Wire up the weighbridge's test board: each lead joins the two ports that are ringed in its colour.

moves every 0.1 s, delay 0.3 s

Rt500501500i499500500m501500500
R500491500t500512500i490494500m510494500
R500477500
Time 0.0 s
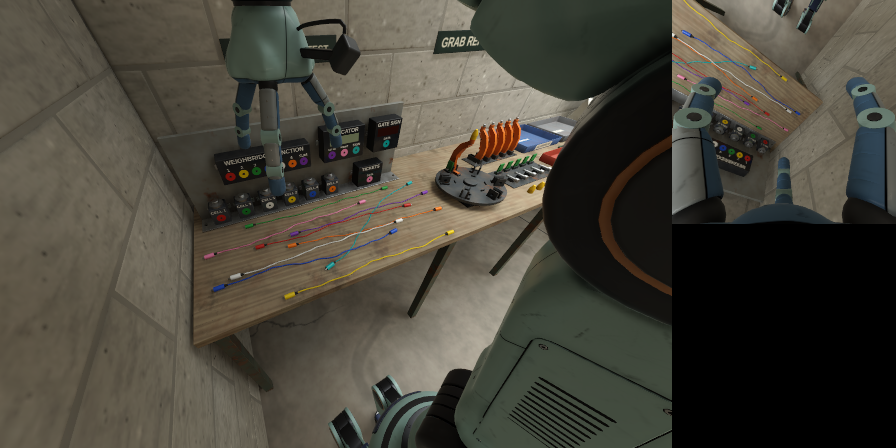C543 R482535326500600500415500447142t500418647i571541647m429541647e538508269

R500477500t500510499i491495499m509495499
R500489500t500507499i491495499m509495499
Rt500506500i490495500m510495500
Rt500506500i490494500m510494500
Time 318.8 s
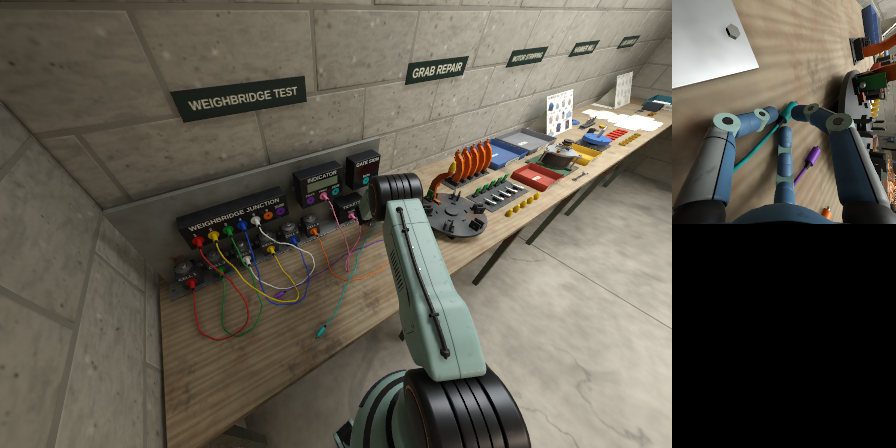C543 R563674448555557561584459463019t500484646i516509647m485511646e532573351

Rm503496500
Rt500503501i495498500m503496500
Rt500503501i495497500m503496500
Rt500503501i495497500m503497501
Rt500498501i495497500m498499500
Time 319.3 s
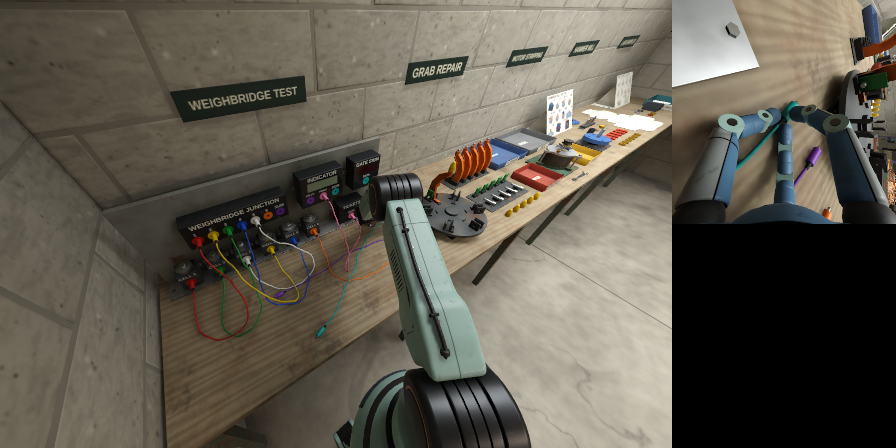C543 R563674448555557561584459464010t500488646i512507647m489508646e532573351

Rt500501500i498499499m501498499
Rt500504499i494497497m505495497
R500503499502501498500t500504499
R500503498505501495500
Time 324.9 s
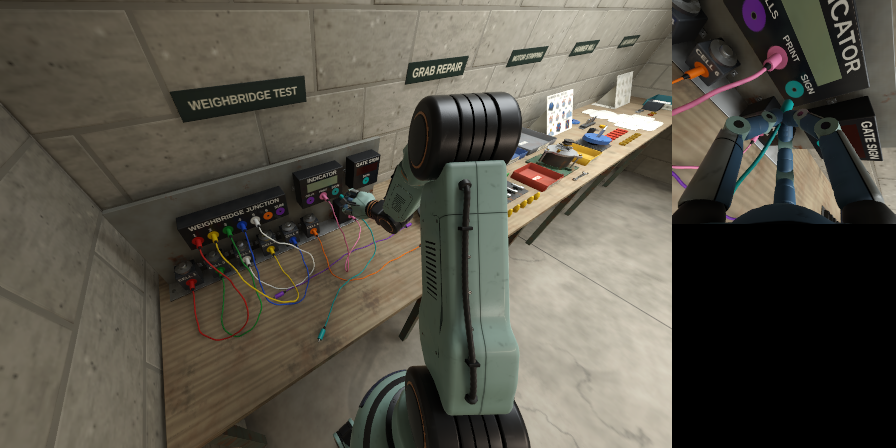C543 R509626416450537578563453562002t500490647i505503646m491507647e538528321

R494500509
R495500508501500501500
R496500506
R498500504
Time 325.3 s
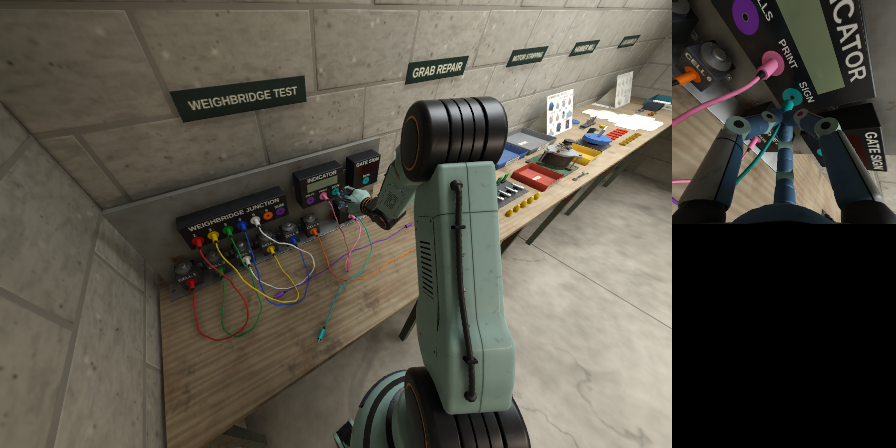C543 R505626421451537579563453562002t500490647i505503646m491507647e536530323

R498500503i497498498m507495496
Rt500506497m507494496
R498500502500500500500i496498498
Rm508494496
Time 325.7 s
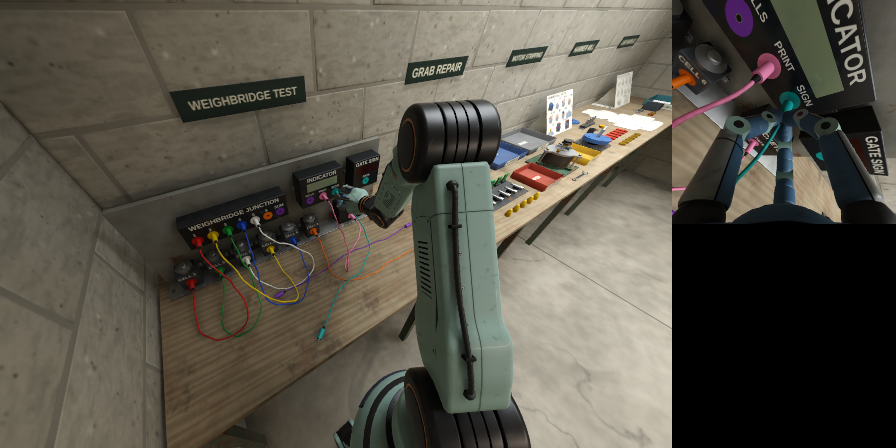C543 R505626422451537579564453561002t500490647i505503645m491507647e536531325

R498500503501500501500t500507497i495497498m509494495
R497501504507500504500t500508496i494497497m510493494
R497503505513500508500
R496504506516500510500
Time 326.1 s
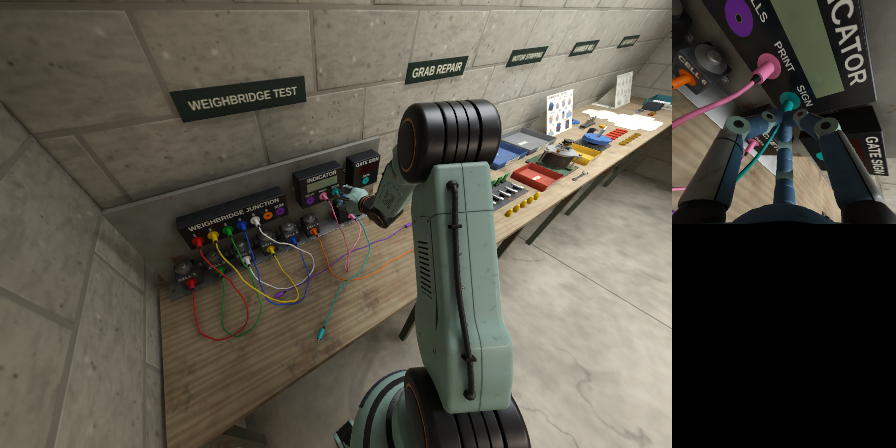C543 R505626422451537579564453561001t500491647i505503645m491507647e536531324

R496503507516500510500i495496497
R494501509511500506500
R492500511
R490499514
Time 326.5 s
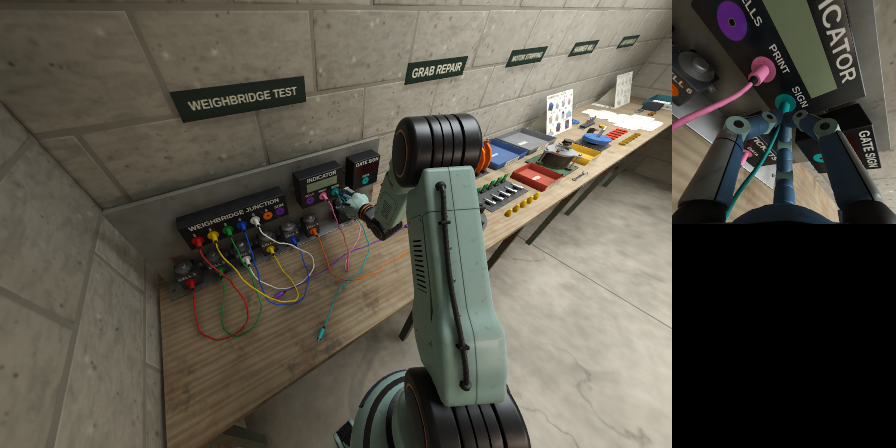C543 R504626423448517584569451553001t500491646i503503645m490507647e535537331

R490500514
hold
hold
R494501510
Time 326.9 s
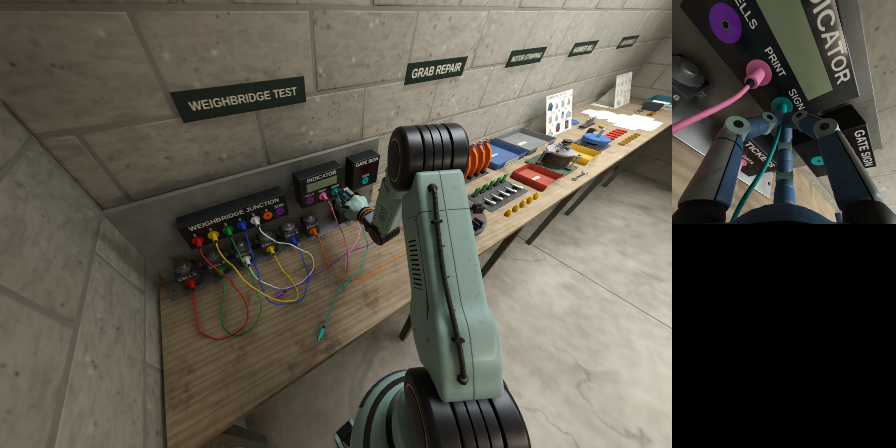C542 R503626425448510585571450549000t500492646i503502644m490507647e534541336

R496501506
R498501503
R500501501
R501501499
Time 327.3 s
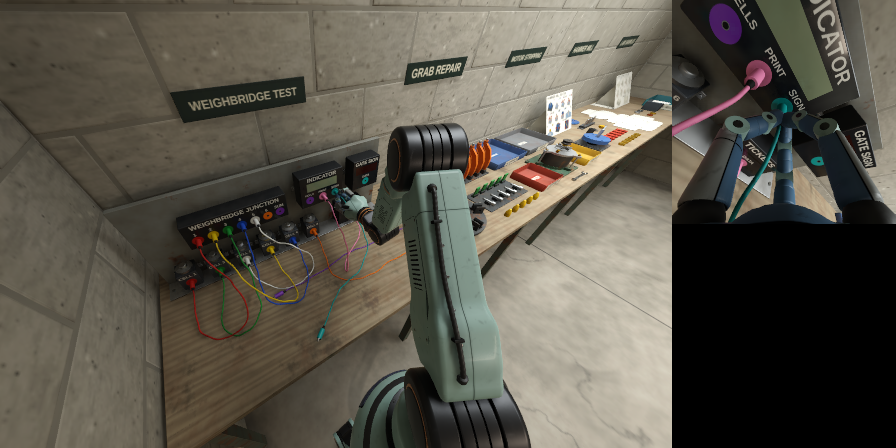C543 R503626424448510585571450549001t500492646i503502644m490507647e535541335

R501500498
Rt500506497i497498498m510493495
R501500499t500505498i498499499m508493496
hold
